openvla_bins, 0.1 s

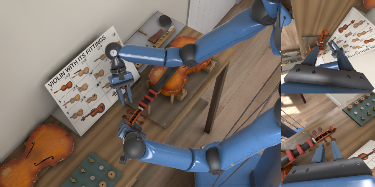R -63 32 1707, 22 94 28, -91 30 -28, 26. L -40 130 1514, -9 -22 97, -83 -52 -19, 62. Base. Camera 2378, -2 -57 -82

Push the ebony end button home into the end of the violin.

128 123 121 126 118 135 71 128 128 128 128 128 128 167 128 128 128
